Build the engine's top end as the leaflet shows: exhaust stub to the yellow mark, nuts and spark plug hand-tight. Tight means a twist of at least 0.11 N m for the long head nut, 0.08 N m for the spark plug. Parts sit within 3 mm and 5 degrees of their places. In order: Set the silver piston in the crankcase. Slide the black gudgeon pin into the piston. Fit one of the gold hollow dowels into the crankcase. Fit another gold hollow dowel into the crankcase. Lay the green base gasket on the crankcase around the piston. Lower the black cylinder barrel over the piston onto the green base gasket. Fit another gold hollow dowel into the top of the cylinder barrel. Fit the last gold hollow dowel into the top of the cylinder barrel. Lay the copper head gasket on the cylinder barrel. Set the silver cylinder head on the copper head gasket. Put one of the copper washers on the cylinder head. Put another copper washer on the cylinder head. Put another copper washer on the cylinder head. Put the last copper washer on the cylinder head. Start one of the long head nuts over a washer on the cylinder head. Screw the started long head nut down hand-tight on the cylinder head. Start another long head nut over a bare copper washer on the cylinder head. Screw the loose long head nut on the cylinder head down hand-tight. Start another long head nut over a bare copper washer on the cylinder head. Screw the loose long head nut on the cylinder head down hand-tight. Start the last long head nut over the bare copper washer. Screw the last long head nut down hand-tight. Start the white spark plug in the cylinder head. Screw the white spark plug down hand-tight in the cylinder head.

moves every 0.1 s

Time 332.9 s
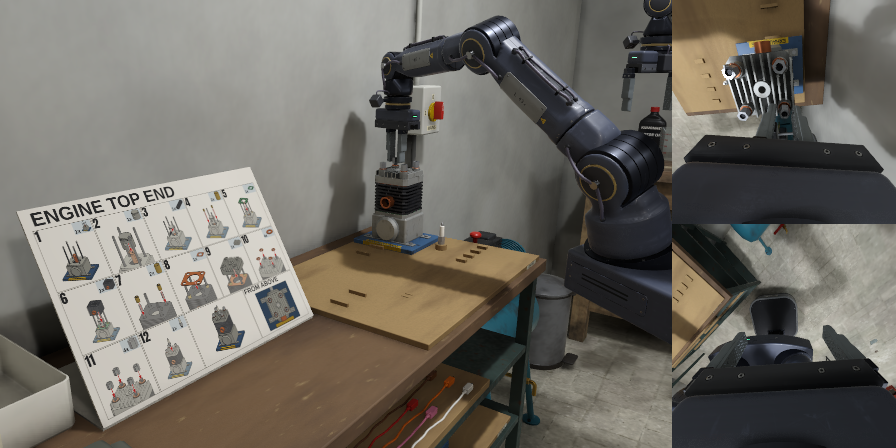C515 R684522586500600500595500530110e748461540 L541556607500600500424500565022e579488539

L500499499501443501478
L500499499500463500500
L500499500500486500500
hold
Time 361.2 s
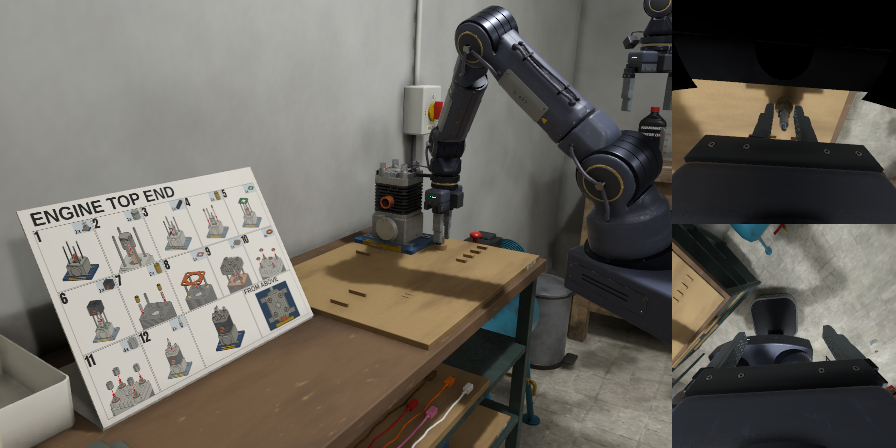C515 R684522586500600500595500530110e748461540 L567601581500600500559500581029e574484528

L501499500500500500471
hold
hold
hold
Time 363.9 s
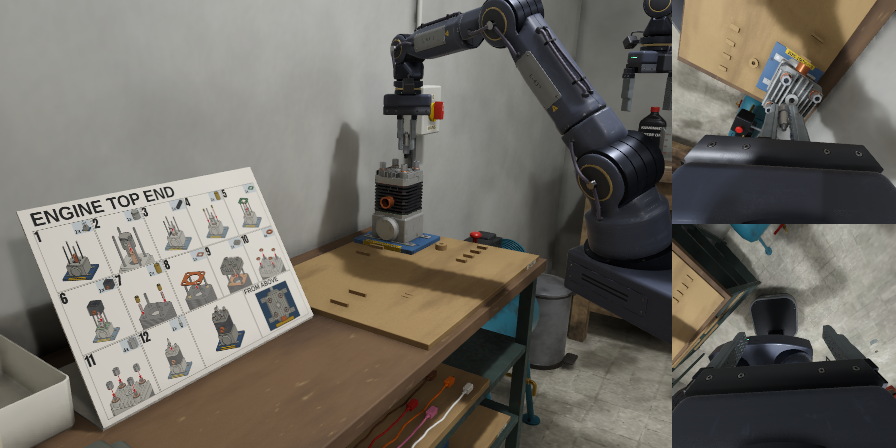C515 R684522586500600500595500530110e748461540 L544548595500600499401500514015e585476528

L488517506501490501500
L496513501
L500504499
hold
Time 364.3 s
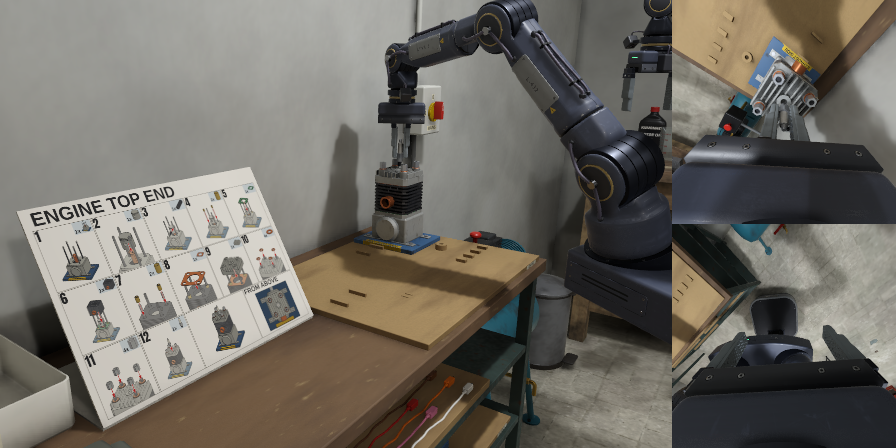C515 R684522586500600500595500530110e748461540 L542552596500600500400500510015e584479531

hold
hold
L501501499
L501503499
L501504499
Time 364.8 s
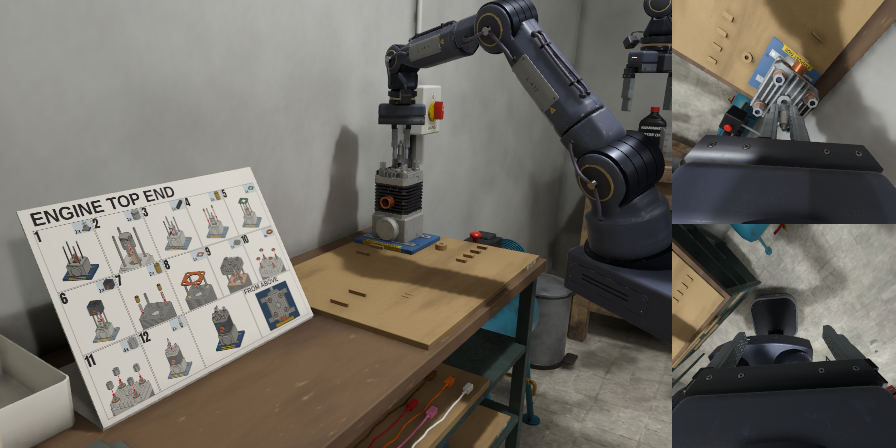C515 R684522586500600500595500530110e748461540 L542553596500600500401500510015e584479531

L501504499
L501504499e496503500
L501504499
L501504499
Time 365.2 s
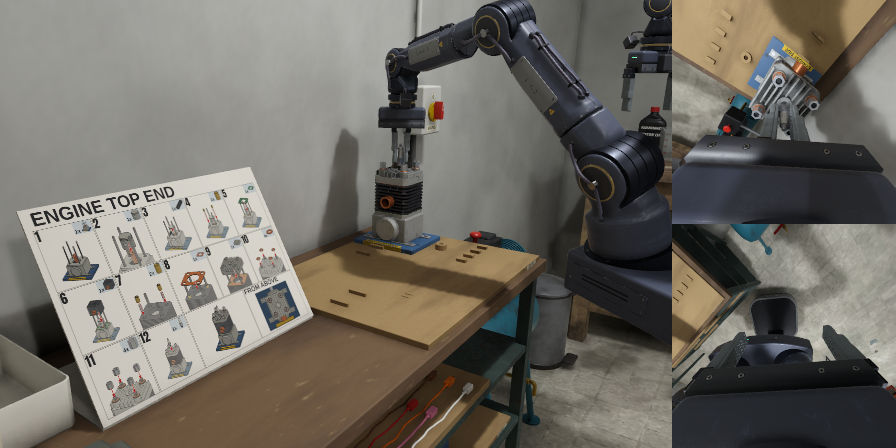C515 R684522586500600500595500530110e748461540 L542555596500600500401500510015e583479531

L501504499
L501504499
L501504499
hold
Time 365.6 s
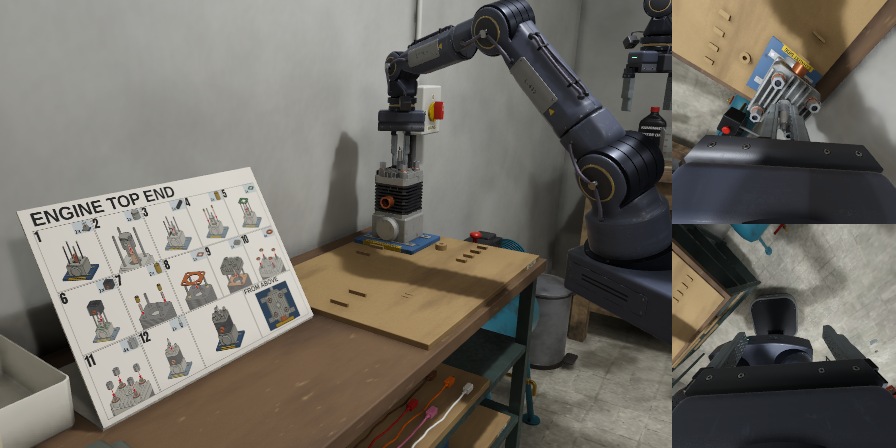C515 R684522586500600500595500530110e748461540 L542557596499600500401499510015e582479531

hold
L501500500500523499500
L501500500500546499500
L501500500500557500500
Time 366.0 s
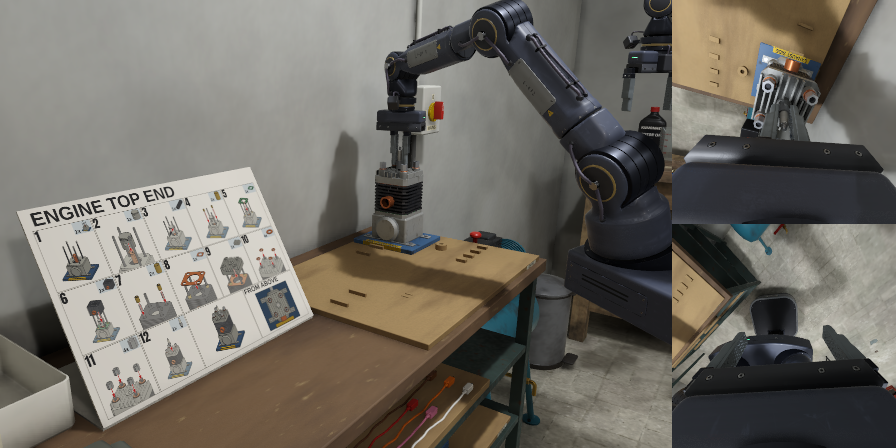C515 R684522586500600500595500530110e748461540 L542557596500600500412500548015e581480531

L501500500500558500500
L501500500500561499500
L501500500500560499500
L501500500500559500500e489506496
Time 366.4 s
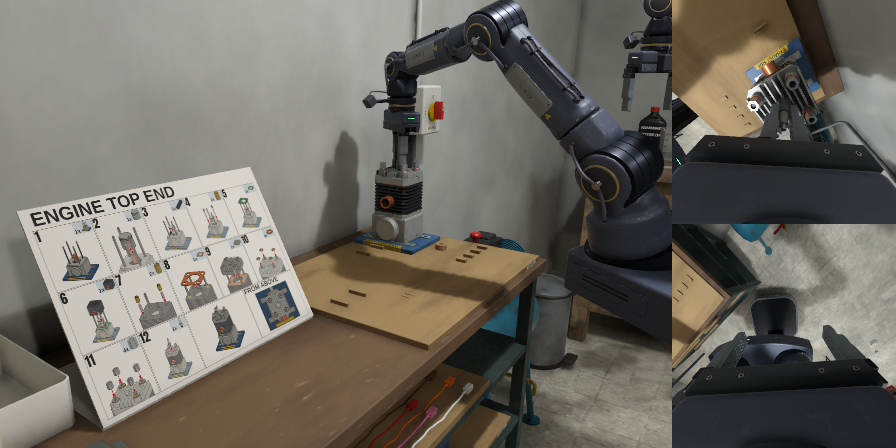C515 R684522586500600500595500530110e748461540 L542557596500600500476500597015e578481529

L501500500500560500500
L501500500500560499500
L502500500500558500500
L502500500500559500500
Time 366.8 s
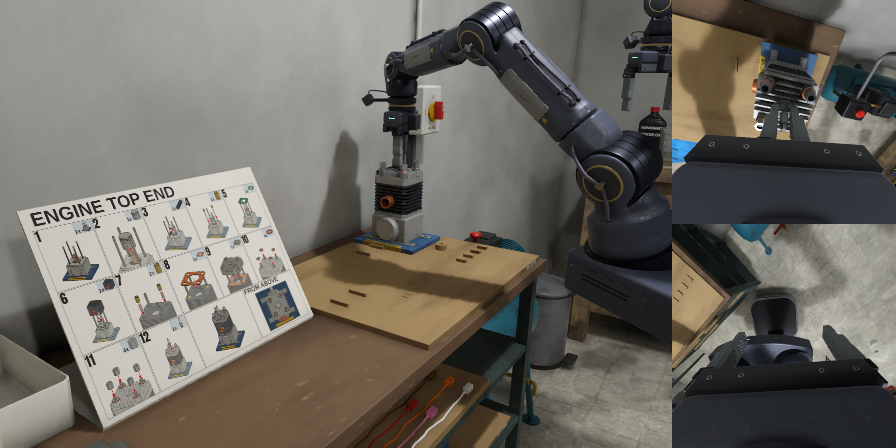C515 R684522586500600500595500530110e748461540 L542557596500600500557500582015e575483527

L502500500499560500500
L502500500499558500500
L502500500500559500500e490507497
L502500500500560499500
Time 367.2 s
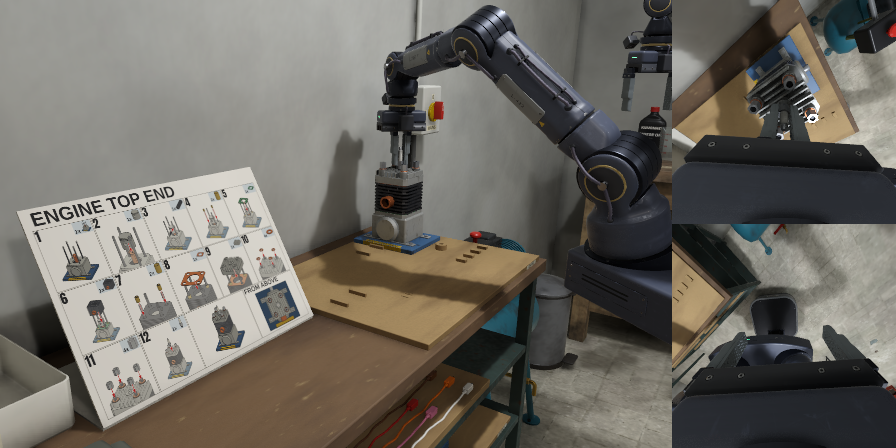C515 R684522586500600500595500530110e748461540 L542557596500600500599500514015e572485525

L502500500500560499500
L502500500500560500500
L502500500500559500500
L502500500500559500500
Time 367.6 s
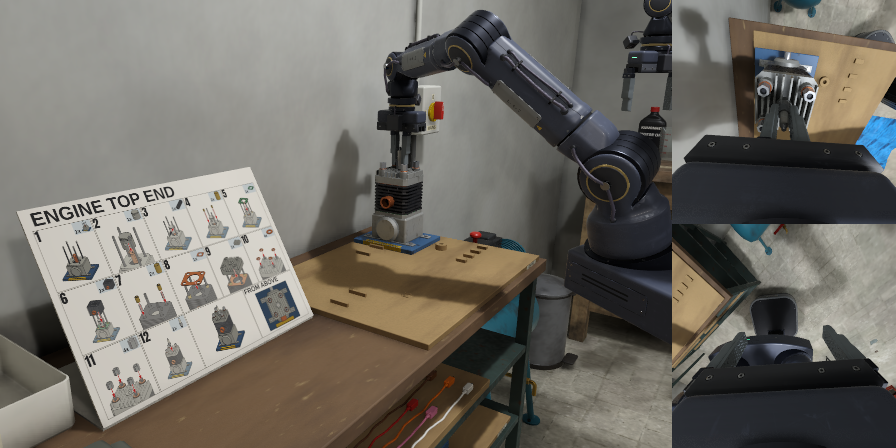C515 R684522586500600500595500530110e748461540 L542557596500600500577500436015e569487524

L502499499500559500500e491508497
L502499499500560500500
L502499499500560500500
L502499499500558500500
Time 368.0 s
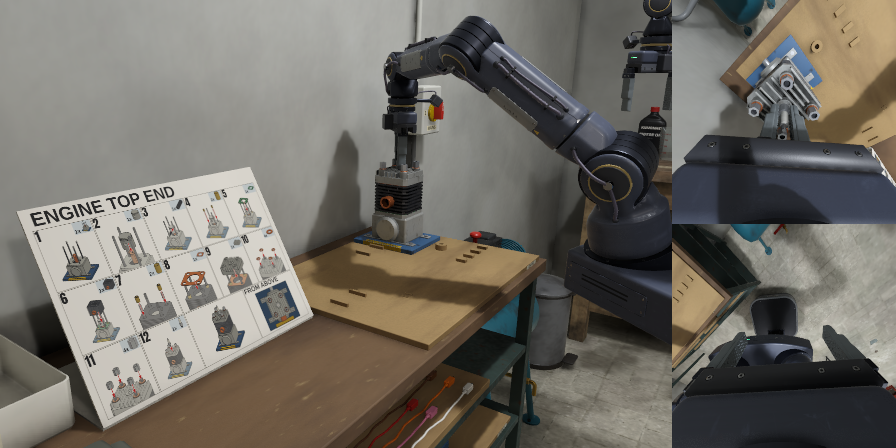C515 R684522586500600500595500530110e748461540 L542557596500600500505500400015e566490522

L502499499499559500500
L501499499499560500500
L501499499500555500510e491510499
L501499499500535500509
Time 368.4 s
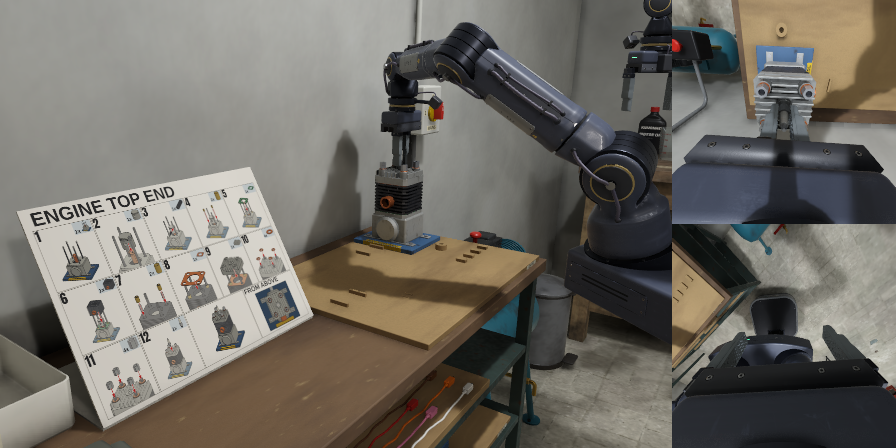C515 R684522586500600500595500530110e748461540 L542557596500600500432500426015e563493521

hold
hold
L501499499500500500500
hold
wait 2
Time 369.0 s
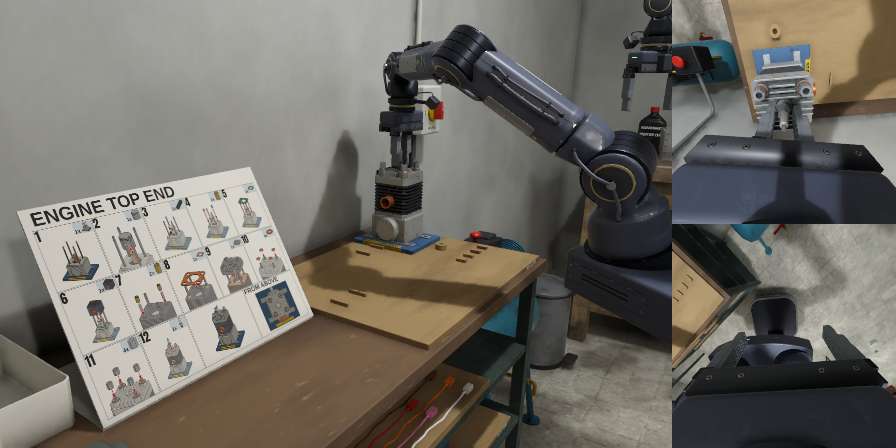C515 R684522586500600500595500530110e748461540 L542557596500600500428500430024e563493521

L501499500500476500500
L501499500500451500500
L502499499500440500500
L501499498500439500500
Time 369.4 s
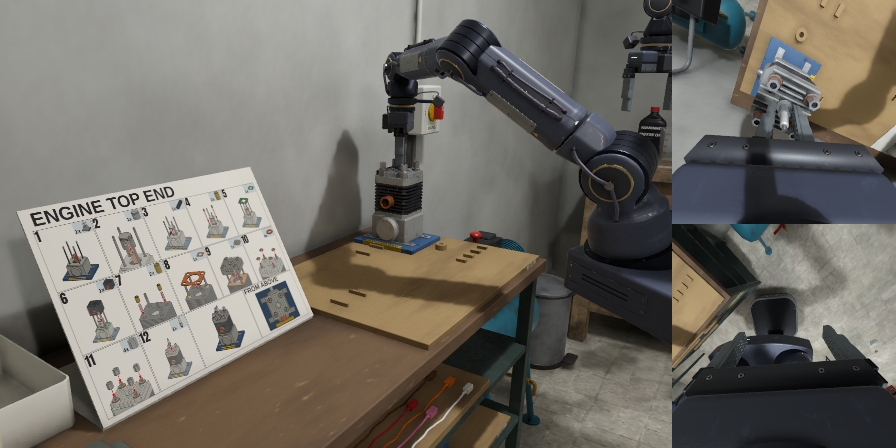C515 R684522586500600500595500530110e748461540 L542557596500600500485500401024e565491522

L501499499500439501500
L501499500500438501500e506495503
L501499499500439501500
L501499499500440500500
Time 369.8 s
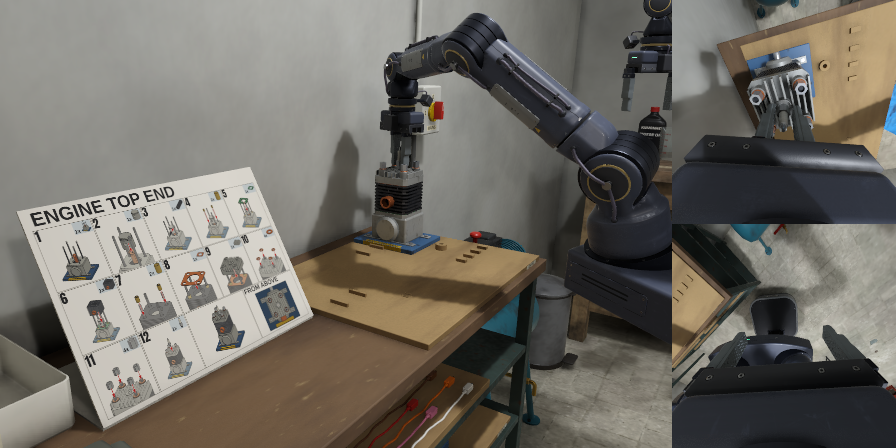C515 R684522586500600500595500530110e748461540 L542557596500600499566500425024e567489523

L501499499501439500500
L501499499501438500500
L501499499500438500500
L501499499500438500500e506497505
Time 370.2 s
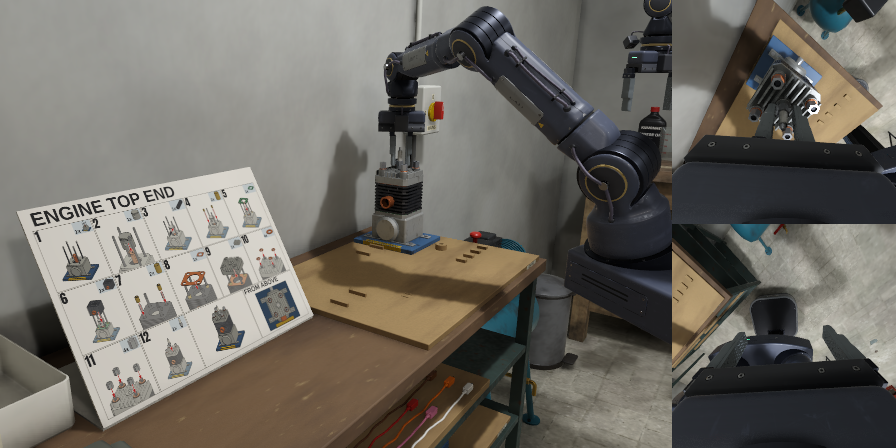C515 R684522586500600500595500530110e748461540 L542557596500600500600500503024e571486524

L501499499500439501500
L501499499500439501500
L501499499500438500500
L501499499500438500500
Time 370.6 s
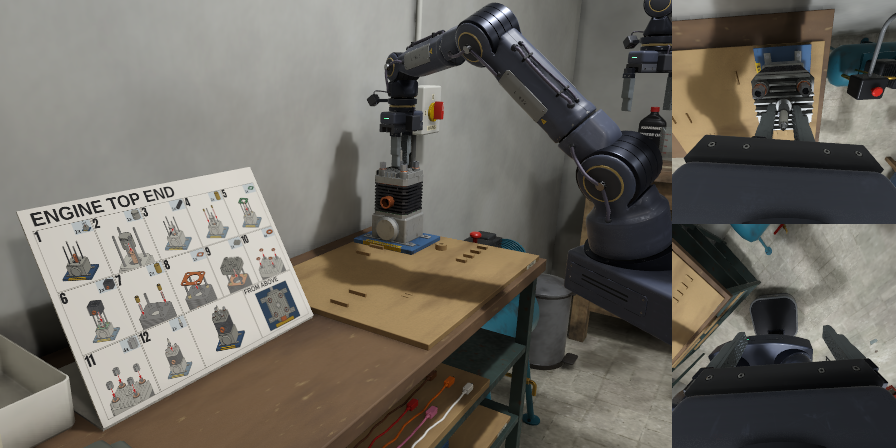C515 R684522586500600500595500530110e748461540 L542557596500600500562500578024e574484526

L501499499500440500500
L501498500500438501500e506496504
L501499499500437501500
L501499499501439500500
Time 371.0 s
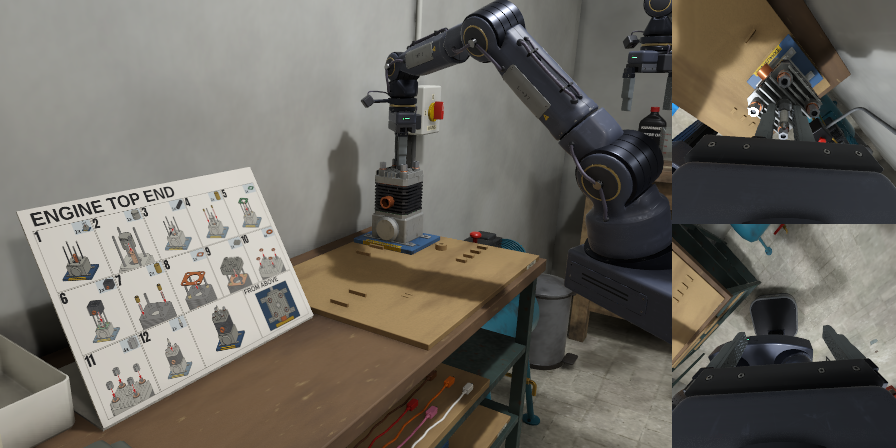C515 R684522586500600500595500530110e748461540 L542557596500600499480501598024e577482528

L501499499501439500500
L501499499500439501500
L501499499500439501500
L501499499500444500476
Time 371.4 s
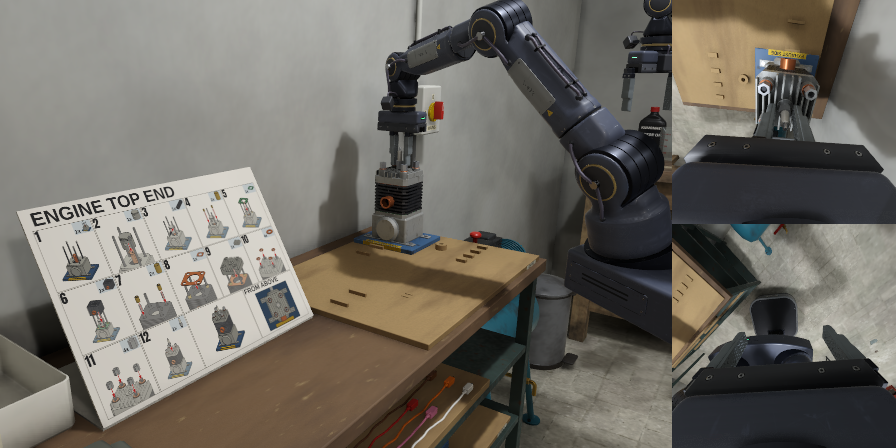C515 R684522586500600500595500530110e748461540 L542557596500600500412500548024e581480530

L500499499500464500500
L500500500500485500500
hold
hold
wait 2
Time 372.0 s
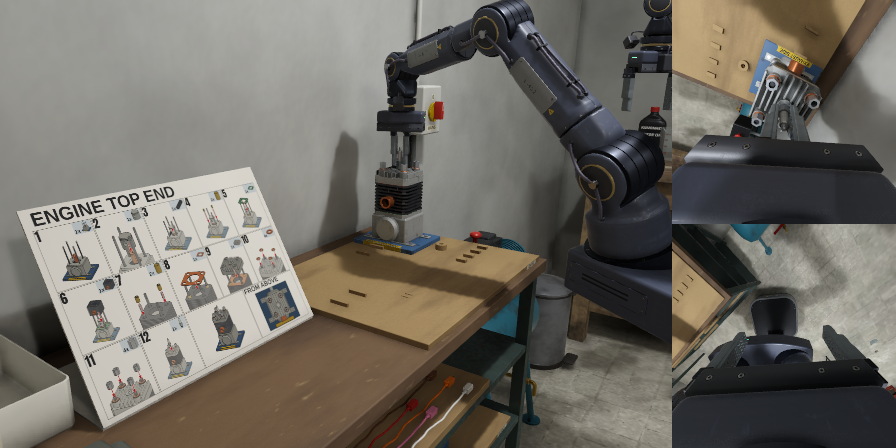C515 R684522586500600500595500530110e748461540 L542557596500600499404500527015e582480532

L502499500500525500500e494503496
L502499500500549500500
L502499500500561499500
L502499500500563499500
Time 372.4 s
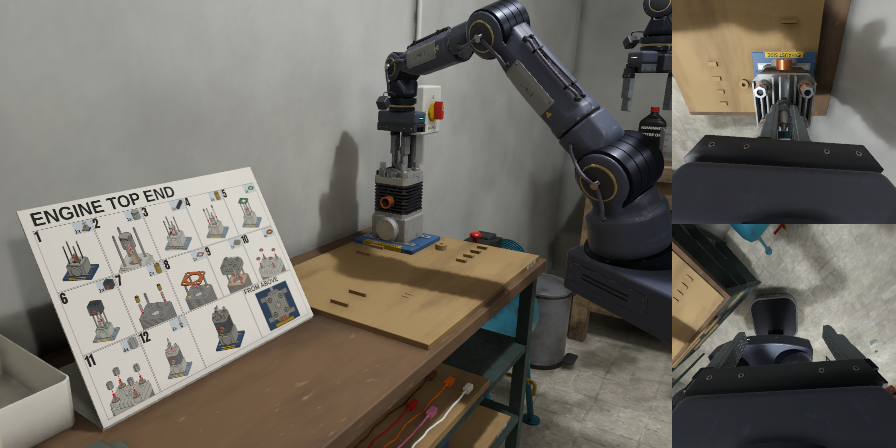C515 R684522586500600500595500530110e748461540 L542557596500600499432500573015e579481530

L502499500500563499500
L502499500500563499500
L502499500500563499500
L502499500500565499500
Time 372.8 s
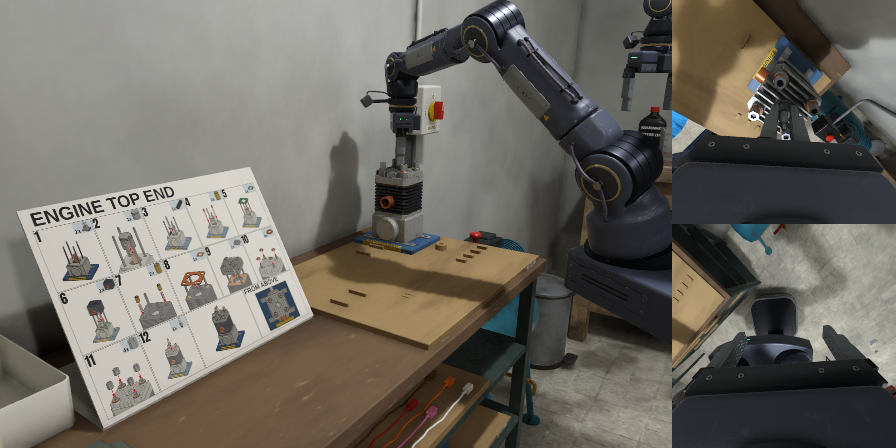C515 R684522586500600500595500530110e748461540 L542557596499600500513500599015e577482528

L502499500500563499500e489508495
L502499500500562499500
L502499500499564499500
L502499499499564499500
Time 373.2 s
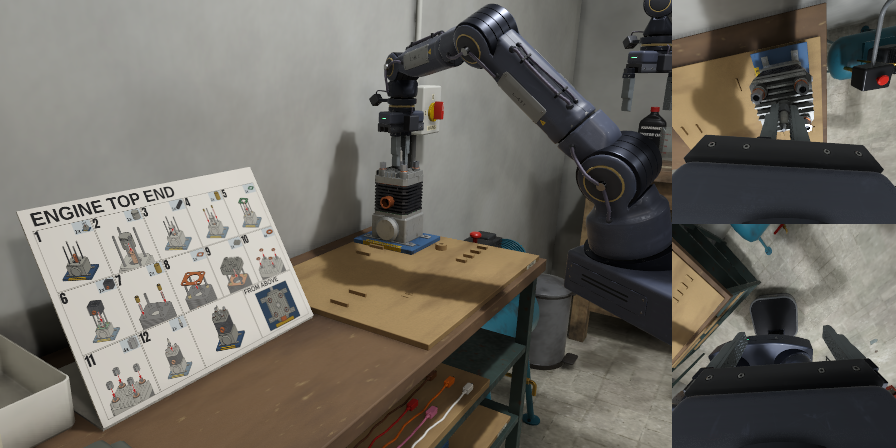C515 R684522586500600500595500530110e748461540 L542557596500600500585500553015e573484526

L502499499500564500500
L502499500500563500500
L502499500500563499500e490508497
L502499500500564499500
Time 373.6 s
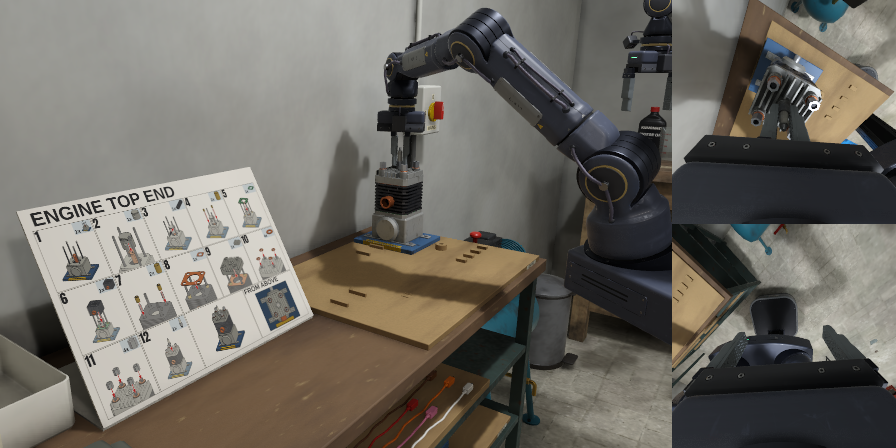C515 R684522586500600500595500530110e748461540 L542557596500600500594500466015e570487524

L501499500500562500500
L501499500500563500500
L501498500500562500500e491510497
L501498500500562500500
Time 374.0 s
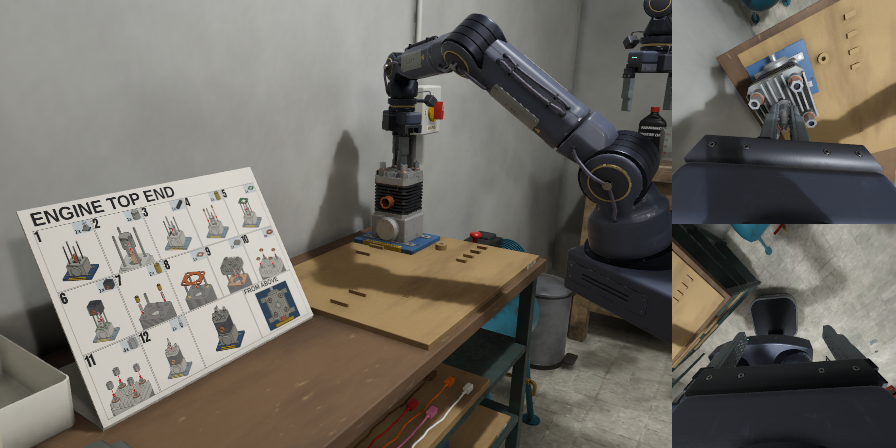C515 R684522586500600500595500530110e748461540 L542557596500600500533500406015e567489522

L501498500500562500500
L501498500500562500500
L501498500500562500500
L501498500499559500510
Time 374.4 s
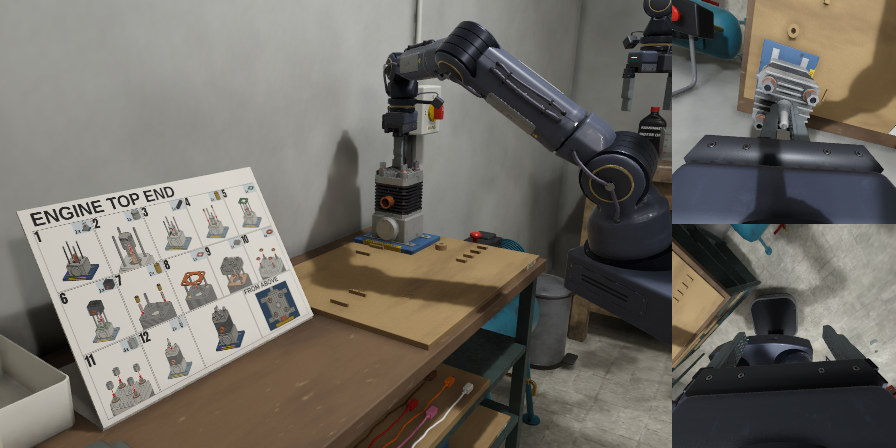C515 R684522586500600500595500530110e748461540 L542557596500600500448500414015e564492521

L501498500499538500509
L501498500500516500500
hold
hold
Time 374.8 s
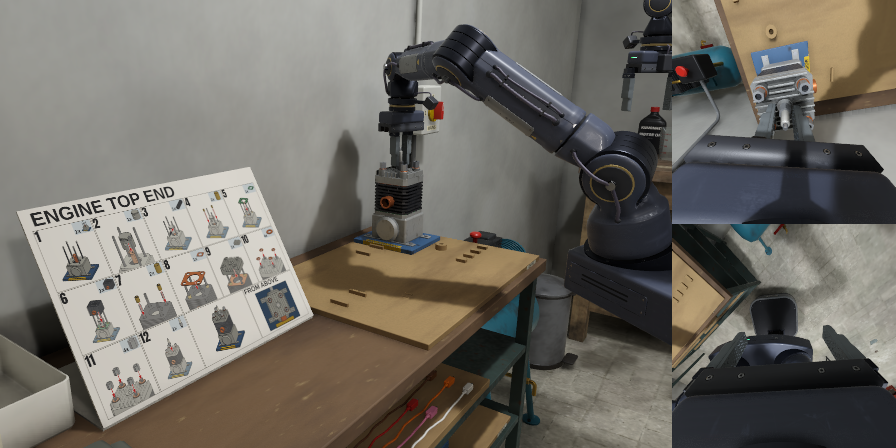C515 R684522586500600500595500530110e748461540 L542557597500600500422500437024e563493521

hold
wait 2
L501499499500476500500e500500501
L501499499500451500500
L501499499500439500500
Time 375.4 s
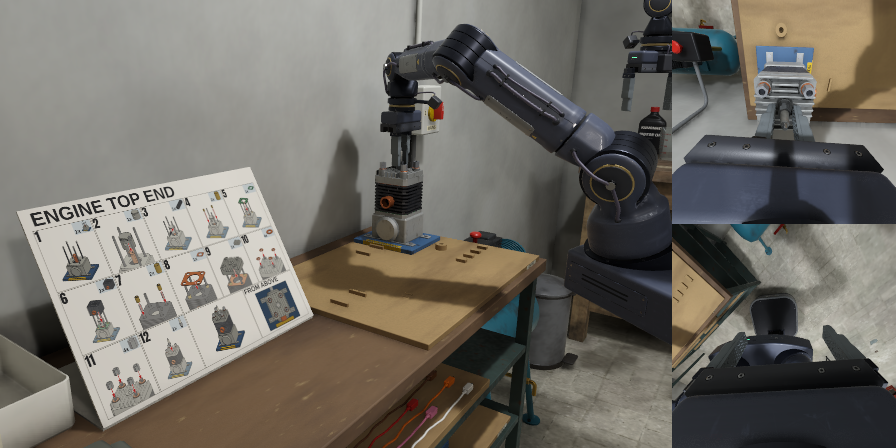C515 R684522586500600500595500530110e748461540 L542557596500600500446500416024e563493521

L501499499500438500500
L502499500500438501500
L501499499500438501500e506495503
L501499499500439500500
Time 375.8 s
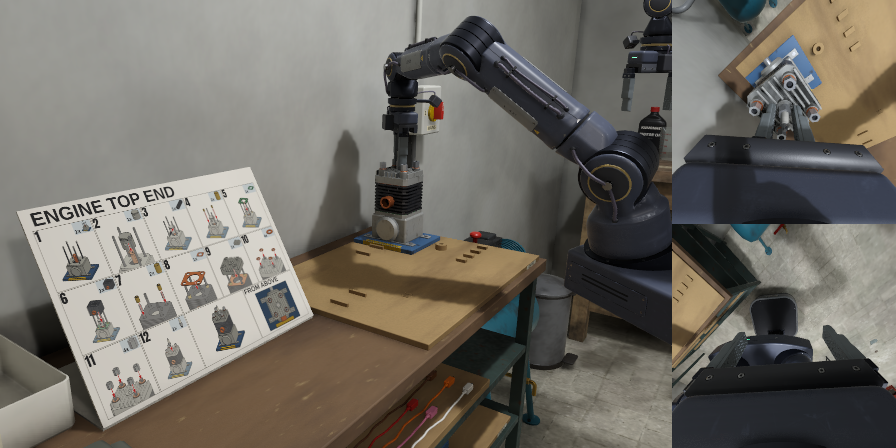C515 R684522586500600500595500530110e748461540 L542557597500600499531500405024e567490523

L501499499501440500500
L501499500501438501500
L501499499500439501500
L501499499500439500500
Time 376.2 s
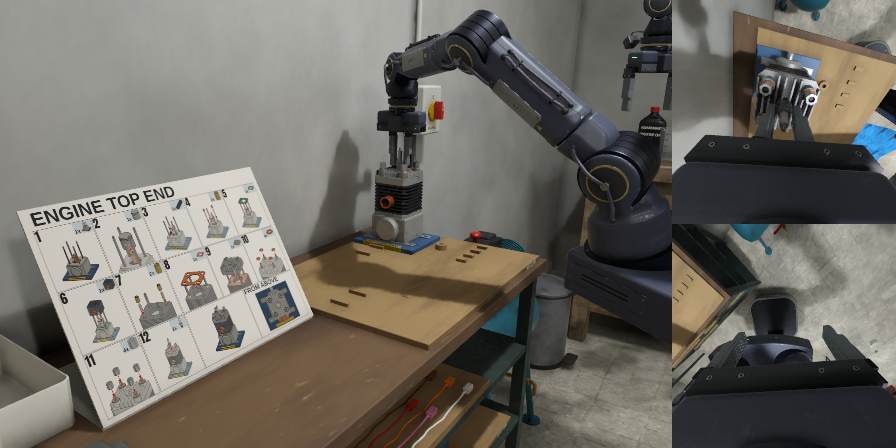C515 R684522586500600500595500530110e748461540 L542557596500600500593500462024e570487524

L501499499500439500500
L501499499500438500500e505496504
L501499499500440500500
L501499499500438500500
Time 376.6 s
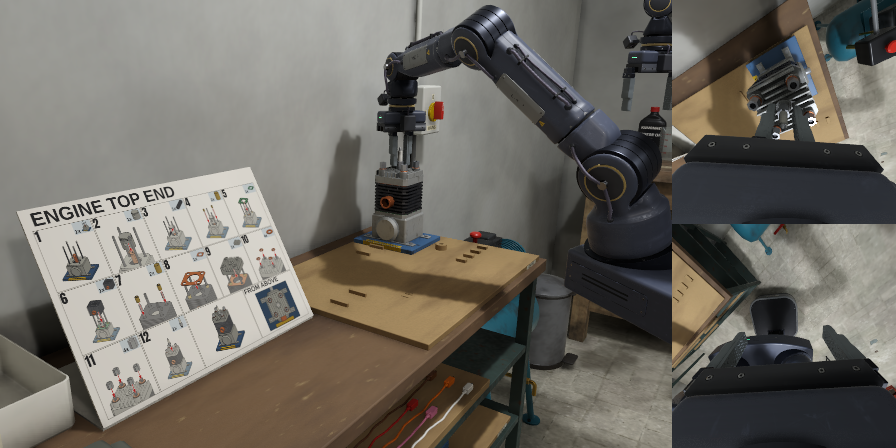C515 R684522586500600500595500530110e748461540 L542557596500600500588500547024e572485526

L501499499500439501500
L501499499500438501500
L501499499501439500500
L501499499501438500500e506497503
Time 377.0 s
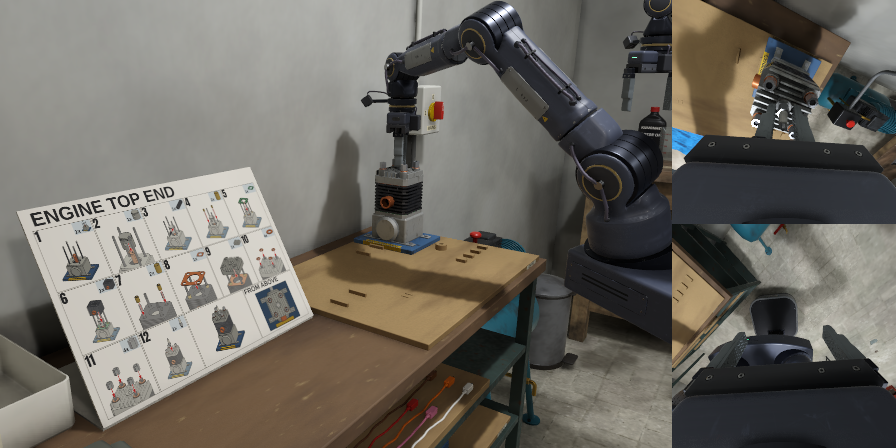C515 R684522586500600500595500530110e748461540 L542557596500600500522500598024e576482528

L501499499500438501500
L501499499500438500500
L501498500500439500500
L501499499500439501500
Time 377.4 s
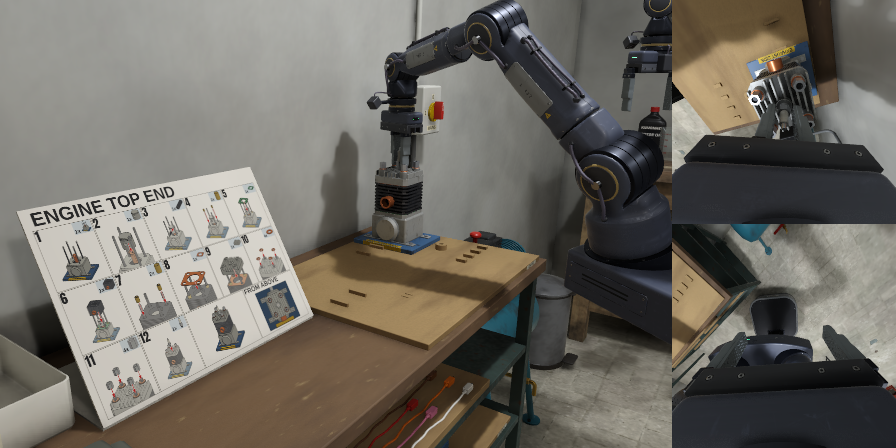C515 R684522586500600500595500530110e748461540 L542557597500600500439500579024e579481530

L501499499500442501476
L501499499500464500500
L500499499500485500500
hold
